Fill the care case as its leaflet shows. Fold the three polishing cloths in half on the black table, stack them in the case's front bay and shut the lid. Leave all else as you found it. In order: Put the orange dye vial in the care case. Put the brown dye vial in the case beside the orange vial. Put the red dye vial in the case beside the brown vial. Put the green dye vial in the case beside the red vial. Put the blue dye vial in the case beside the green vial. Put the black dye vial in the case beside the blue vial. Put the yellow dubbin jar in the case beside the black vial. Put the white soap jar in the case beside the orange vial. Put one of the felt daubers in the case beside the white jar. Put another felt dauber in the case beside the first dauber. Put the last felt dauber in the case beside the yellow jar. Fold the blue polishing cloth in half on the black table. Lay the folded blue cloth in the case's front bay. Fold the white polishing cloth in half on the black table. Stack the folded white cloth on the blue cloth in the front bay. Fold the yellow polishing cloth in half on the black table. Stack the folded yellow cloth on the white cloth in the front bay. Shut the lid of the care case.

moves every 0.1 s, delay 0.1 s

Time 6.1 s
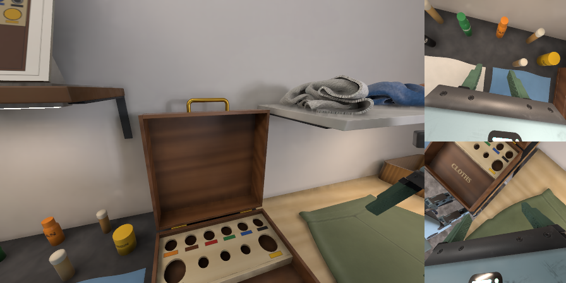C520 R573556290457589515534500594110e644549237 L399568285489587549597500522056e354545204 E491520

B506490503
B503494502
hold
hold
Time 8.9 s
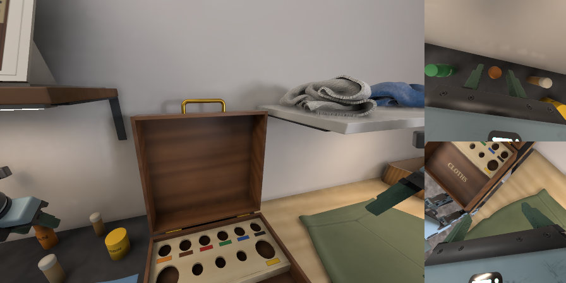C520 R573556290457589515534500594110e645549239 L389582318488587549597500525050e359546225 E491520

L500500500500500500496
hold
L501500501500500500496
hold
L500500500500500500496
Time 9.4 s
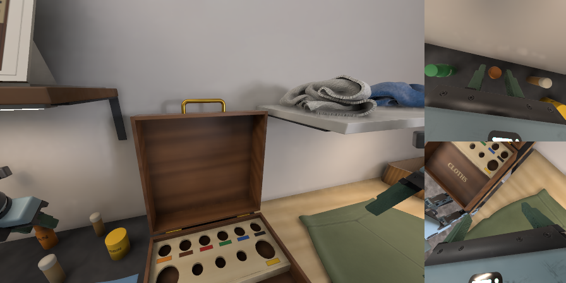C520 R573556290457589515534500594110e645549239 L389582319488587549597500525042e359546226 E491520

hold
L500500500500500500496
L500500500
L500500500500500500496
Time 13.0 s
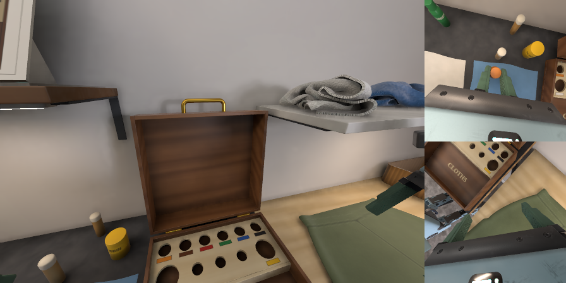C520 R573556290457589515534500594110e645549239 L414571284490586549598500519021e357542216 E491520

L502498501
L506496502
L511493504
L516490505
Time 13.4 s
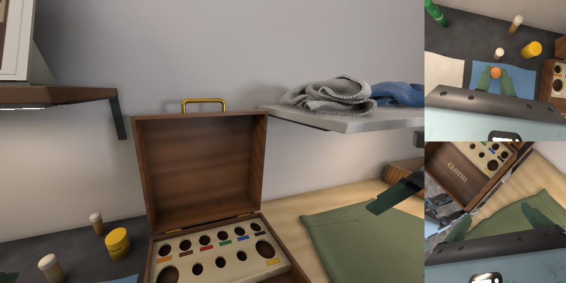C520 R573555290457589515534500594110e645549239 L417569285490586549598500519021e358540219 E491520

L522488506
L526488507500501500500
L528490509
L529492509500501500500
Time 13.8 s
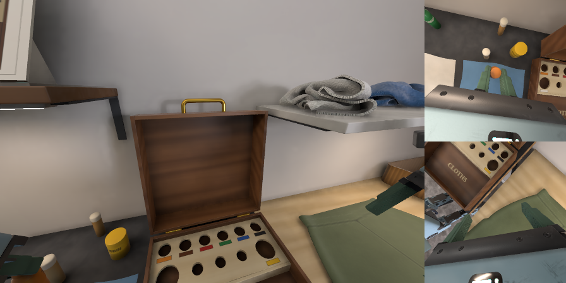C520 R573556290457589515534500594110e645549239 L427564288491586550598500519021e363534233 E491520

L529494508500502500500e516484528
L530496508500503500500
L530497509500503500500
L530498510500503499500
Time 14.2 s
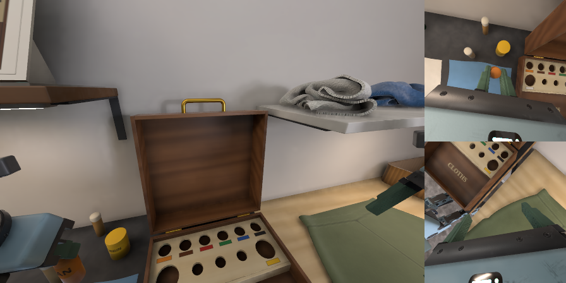C520 R573555290457589515534500594110e645549239 L439562291492586550599500516021e369529243 E491520

L530498510500503499500
L529498511500503500500
L529500513
L530501515501502500500e526492523
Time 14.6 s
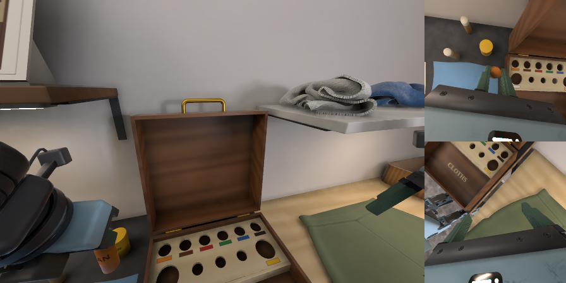C520 R573555290457589515534500594110e645549239 L453561296494587550599500512021e381525257 E491520

L530502517e526492521
L528502519500501500500
L524504518500502500500
L519506517
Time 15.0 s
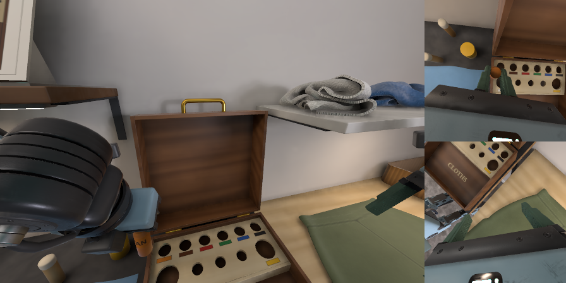C520 R573556290457589515534500594110e645549238 L466562304495586550600500509021e393523266 E491520

L513511513
L507515509
L504513505
L502509503
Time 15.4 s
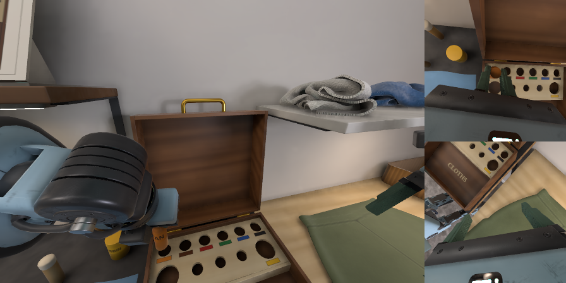C520 R573556290457589515534500594110e645549238 L470568309496586550600500509021e396526270 E491520

hold
hold
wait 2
L499503501
L499507501499500500500
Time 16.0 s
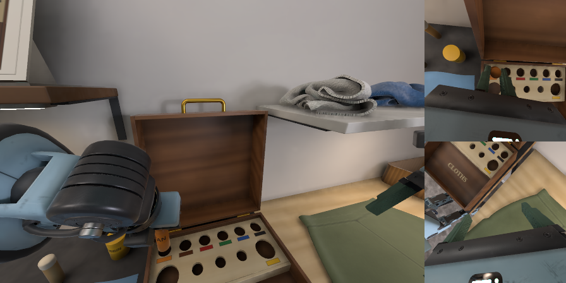C520 R573556290457589515534500594110e645549239 L470569309496586550600500509021e396527270 E491520

L499508501
L500507501499500500500
hold
L500501500
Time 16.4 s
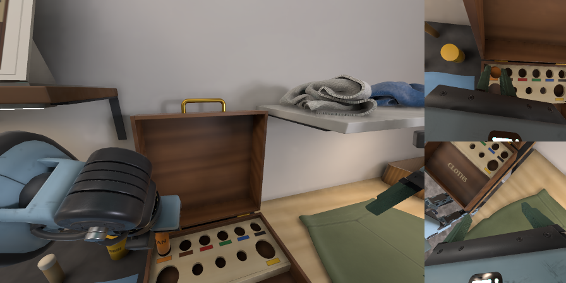C520 R573556290457589515534500594110e645549239 L470572310496587549600500509021e396529271 E491520

L500500500
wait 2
L500501500
L501502500
L501503500
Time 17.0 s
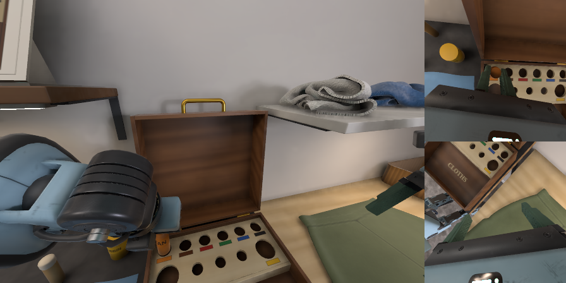C520 R573556290457589515534500594110e645549239 L470573310496587549600500509021e396529271 E491520

L500504500
L500507500
L500508500
L500509500
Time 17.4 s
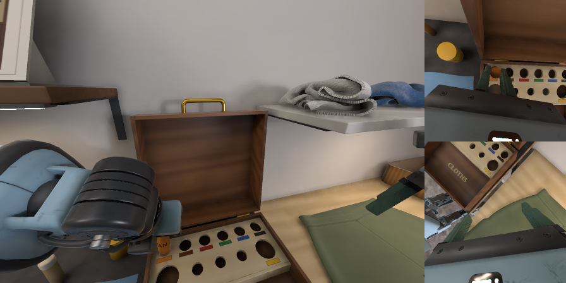C520 R573556290457589515534500594110e645549239 L470575310496587549600500509021e396530271 E491520

L500509500
L500508500
L500505500
L500503500
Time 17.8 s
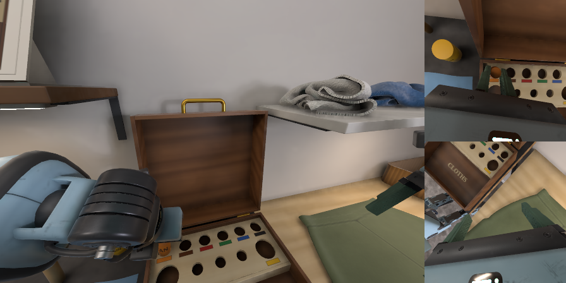C520 R573556290457589515534500594110e645549239 L470579310496587549600500509021e396532272 E491520

hold
hold
L500502500499500500515
hold
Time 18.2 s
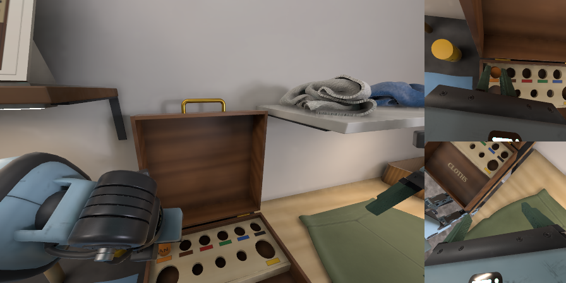C520 R573556290457589515534500594110e645549239 L470579310496587549600500509025e396532272 E491520

hold
hold
hold
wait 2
L500495498
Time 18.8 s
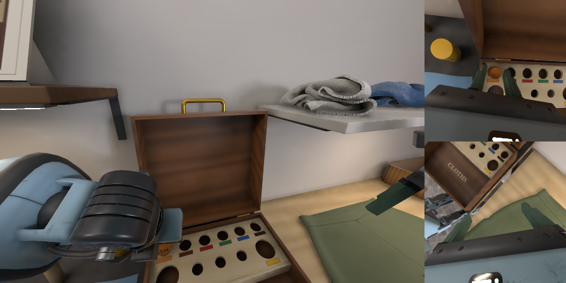C520 R573556290457589515534500594110e645549239 L470579310496587549600500509036e396532272 E491520

L500489495501501500500
L501483492502501500500
L499479489502500500500e498485494
L492483486501499500500e494487491
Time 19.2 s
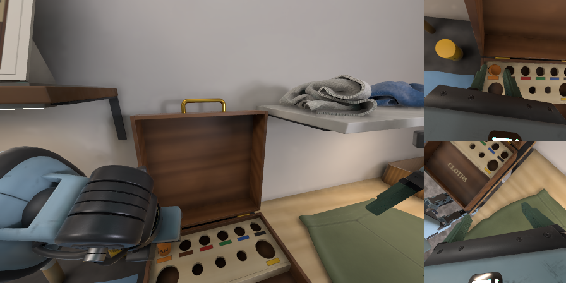C520 R573556290457589515534500594110e645549239 L470574307496586550600500508036e396528270 E491520

L483490484500497500500e485492487
L469495484500497500500
L458496485500497500500
L452498485499497500500
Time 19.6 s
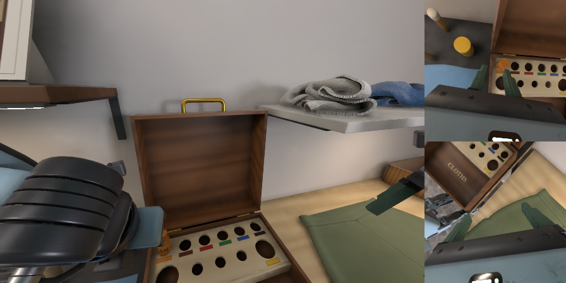C520 R573555290457589515534500594110e645549238 L460569300494586551599500511036e384527261 E491520

L451499486499497500503
L454499488500496500500
L458500488500496500500
L460500489500497500500e474509459
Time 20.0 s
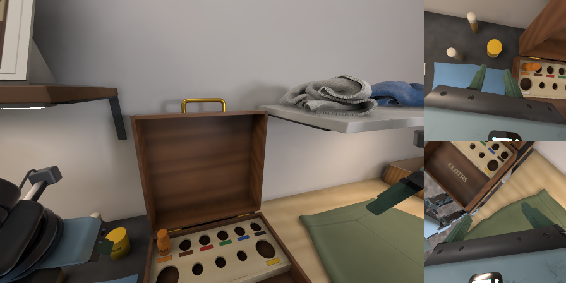C520 R573555290457589515534500594110e645549239 L439569294492586551599499517039e369533244 E491520

L459500489500497500500
L459500490500497500500
L459500490499496500500
L459500490499496501500
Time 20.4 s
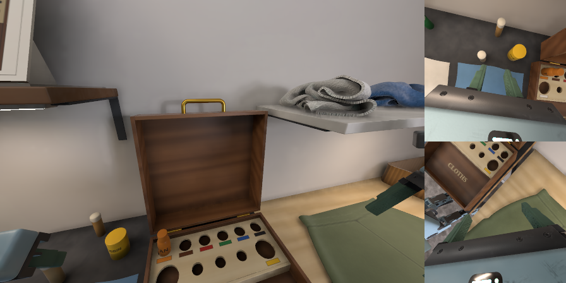C520 R573556290457589515534500594110e645549239 L421569290490586550598499521039e359539225 E491520

L459500489500497501503
L460500489500497500500
L459500489500497500500
L459501488500496500500
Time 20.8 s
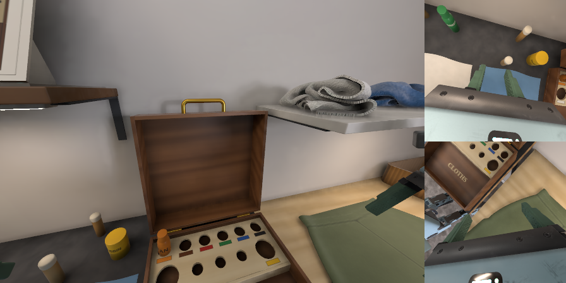C520 R573556290457589515534500594110e645549239 L403569285488586549597499526042e356545206 E491520

L460501488500496500500
L460501488500497501500
L459501488500497501500
L459501488500496500500e504512471
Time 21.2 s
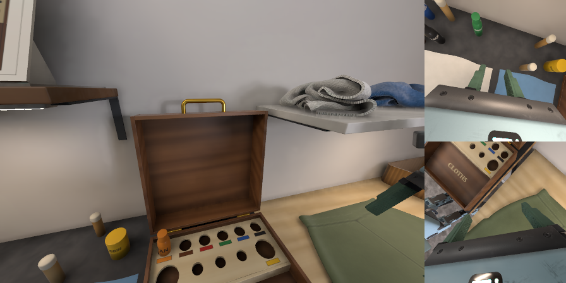C520 R573556290457589515534500594110e645549239 L385570279485586548595500530042e356550190 E491520

Re500498500 L459501489500496500500e505512475
L459502490500497500500e506509478
L458502491500497501503e506507480
L456503491500496501500e505507484
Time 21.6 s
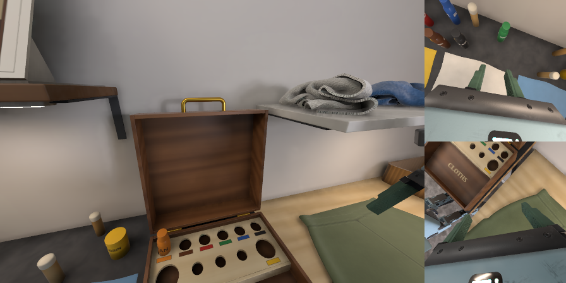C520 R573555290457589515534500594110e645549239 L367570275483587547594499535042e358554180 E491520

L454502491500496500500
L453502490500497500500
L453503491500497501500
L456504492500496501500e502503495
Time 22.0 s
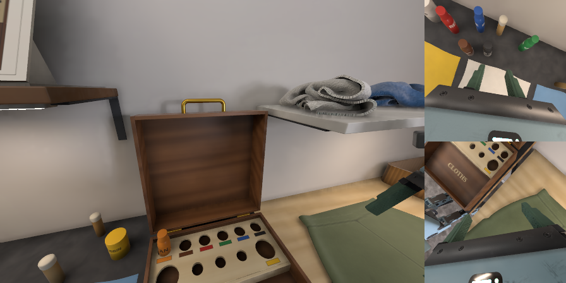C520 R573556290457589515534500594110e645549239 L347571270481587546592499539045e360555175 E491520

L460505494500496501500e501504498
L467508498500497500500
L474510503500498500500
L482515511
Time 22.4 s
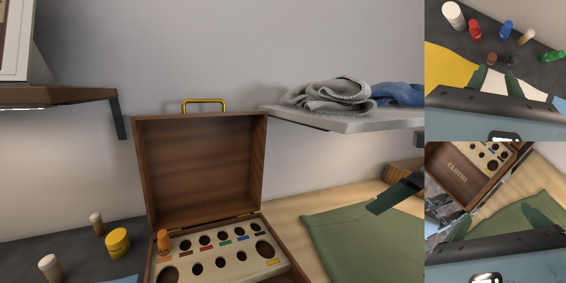C520 R573556290457589515534500594110e645549239 L331575269479587545590499544045e360556175 E491520

L489518518
L494515517
L497509511
L499504505
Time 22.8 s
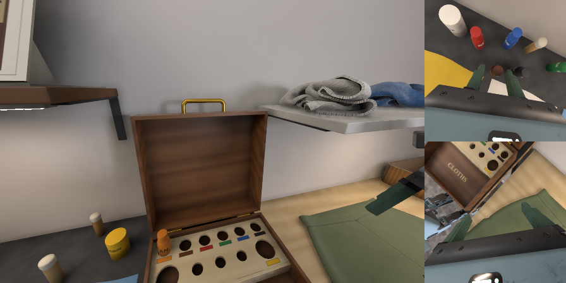C520 R573556290457589515534500594110e645549239 L326581275478587545590499544045e358554180 E491520

hold
hold
hold
L502500500500499500496
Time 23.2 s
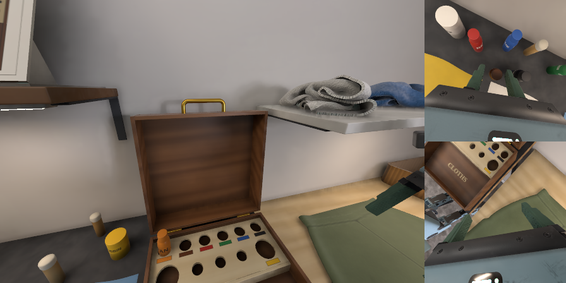C520 R573556290457589515534500594110e645549239 L326582276478586545590500544045e358554180 E491520

L504500501
L503500501500500500496
L501500501
L500500500500500500496
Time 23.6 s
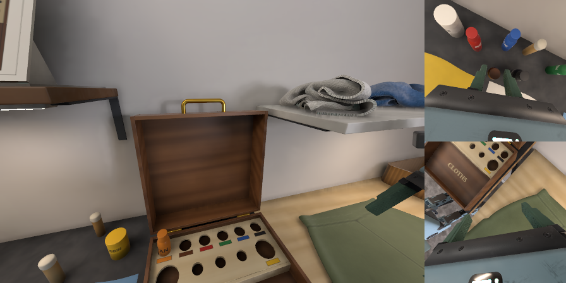C520 R573556290457589515534500594110e645549239 L327582277478586545589500545037e358554180 E491520

L500500500
L500500500500500500496
hold
L500500500500500500496
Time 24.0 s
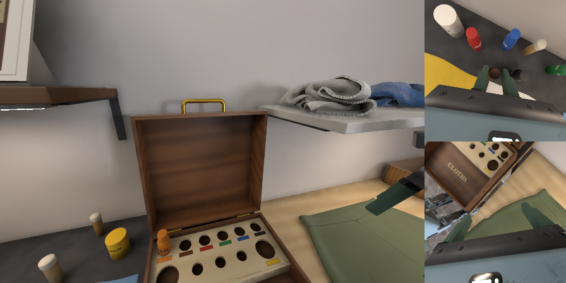C520 R573556290457589515534500594110e645549239 L327582277478586545589500545029e358554180 E491520

hold
L500500500500500500496
hold
L500501500500500500496
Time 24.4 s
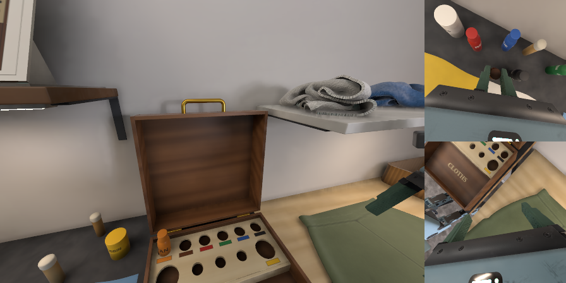C520 R573556290457589515534500594110e645549239 L327581277478586545589500545022e358554180 E491520

hold
L500501500500500500496
hold
L500501500500500500505
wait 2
L500497500
L500492498
L502486494
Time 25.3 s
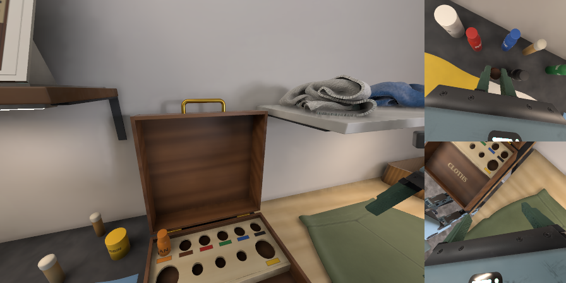C520 R573556290457589515534500594110e645549239 L327581276478586545589500545021e358554180 E491520

L505482489
L513481481500501499500e504506489
L522481476e506509483
L527484483500502500500e505507487
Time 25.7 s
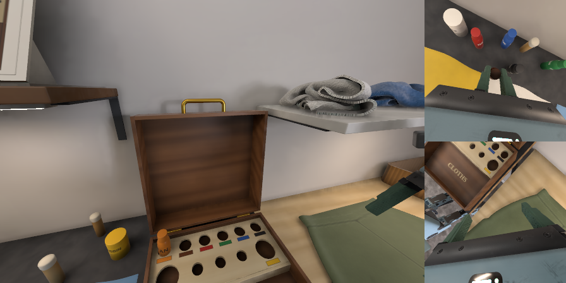C520 R573556290457589515534500594110e645549239 L331573270478586545590499544021e360556175 E491520

L529488494
L532492502499502500500
L535493505500503499500
L537493507500503499500
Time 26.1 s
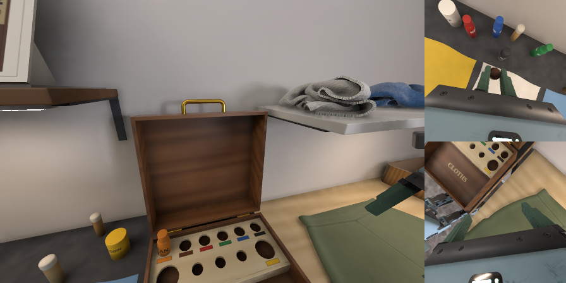C520 R573556290457589515534500594110e645549239 L344568267479587546591500542021e360556174 E491520

L538494508500503500500
L539495510500503500500e496497514
L539496510500503499500e495497516
L539496510500503499500e495495517
